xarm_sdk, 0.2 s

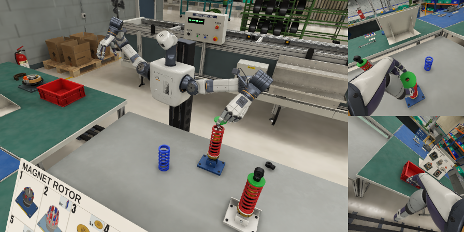R 286 -349 319, 0 0 -100, 100 0 0, 96, tips 15 -12 123, 21 106 124, 4 106 125, -13 107 122, -28 104 102. L 436 575 282, 3 -44 -90, -100 -7 0, 32, tips 15 -14 124, 14 -78 125, 6 -45 63, -10 -42 56, -22 -41 51. Base. Camera 1175 848 783, -68 -48 -55, -60 80 4
right.set_servo_cartesian([286.0, -349.1, 319.0, 179.9, 0.0, 90.0])
right.set_gripper_position(850)
right.move_thumb(14.9, -12.0, 123.1)
right.move_index(21.1, 105.6, 124.2)
right.move_middle(3.9, 106.3, 125.3)
right.move_ring(-12.6, 106.7, 121.6)
right.move_little(-28.1, 104.4, 102.2)
left.set_servo_cartesian([436.0, 574.6, 282.4, 179.9, -25.9, -85.8])
left.set_gripper_position(287)
left.move_thumb(14.9, -14.0, 124.2)
left.move_index(14.5, -78.0, 125.4)
left.move_middle(6.5, -44.9, 62.6)
left.move_ring(-10.4, -42.0, 56.1)
left.move_little(-21.8, -41.5, 50.7)
base.move(0.0, 0.0, 0.0)

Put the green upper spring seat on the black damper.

right.set_servo_cartesian([286.3, -349.2, 318.9, 179.9, 0.0, 90.0])
left.set_servo_cartesian([436.5, 573.0, 278.8, 179.8, -26.2, -86.0])
left.set_gripper_position(153)
left.move_thumb(15.9, -27.8, 122.3)
left.move_index(15.9, -64.5, 123.4)
left.move_middle(6.5, -45.0, 62.6)
left.move_ring(-10.6, -42.2, 56.0)
left.move_little(-21.2, -41.1, 50.9)
